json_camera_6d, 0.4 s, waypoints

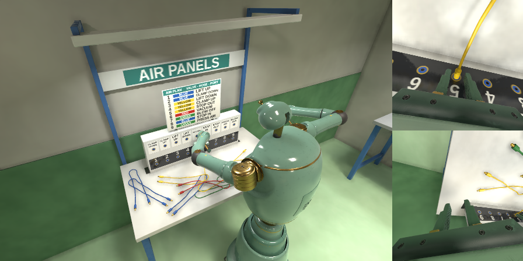R 608 -9 1547, -32 64 70, -56 47 -68, 31. L 22 156 1550, -15 54 83, -90 27 -34, 31. Base. Camera 1079, -4 -83 -55
{"right": {"position": [0.608, -0.009, 1.547], "rotation": [0.763, 0.611, -0.211, -0.562, 0.466, -0.683], "gripper": 0.031}, "left": {"position": [0.022, 0.156, 1.550], "rotation": [0.408, 0.797, -0.445, -0.901, 0.273, -0.337], "gripper": 0.031}, "base": [0.000, 0.000, 0.000]}

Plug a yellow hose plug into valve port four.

{"right": {"position": [0.608, -0.009, 1.545], "rotation": [0.765, 0.611, -0.203, -0.555, 0.467, -0.689], "gripper": 0.031}, "left": {"position": [0.010, 0.163, 1.474], "rotation": [0.542, 0.745, -0.389, -0.814, 0.351, -0.462], "gripper": 0.031}, "base": [0.000, 0.000, -0.001]}
